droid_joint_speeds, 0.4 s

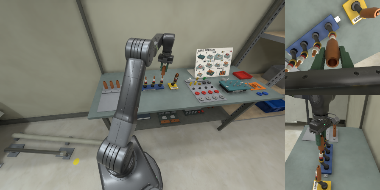R joints 50 50 38 0 92 2, 437 -548 208, 0 0 -100, -79 -61 0, 31. Torso joints 431. Base. Camera -97 -43 620, 62 -35 -70, -49 -87 0

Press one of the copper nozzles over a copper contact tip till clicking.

[0.00, 0.01, 0.09, 0.00, -0.10, 0.00, 1.00, 0.000, 0.000, 0.000, 0.000]
